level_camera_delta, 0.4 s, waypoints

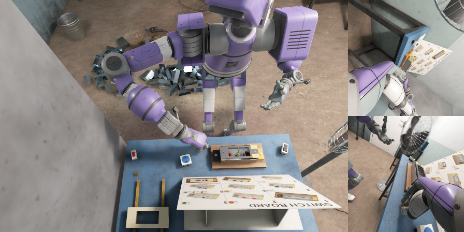R 5 859 355, 0 100 0, 97 0 -26, 8, tips 15 36 124, 24 59 125, 6 59 125, -10 41 60. L 347 781 541, -63 -70 -34, 34 -64 69, 96, tips 15 12 123, 21 -106 124, 4 -106 125, -13 -107 122. Base. Camera 1732, -10 86 51, 99 12 0

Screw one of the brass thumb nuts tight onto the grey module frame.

R532443482500472500492t502513496i499492497m501494497r500501497 L500500500t500500500i500500500m500500500 B500500500
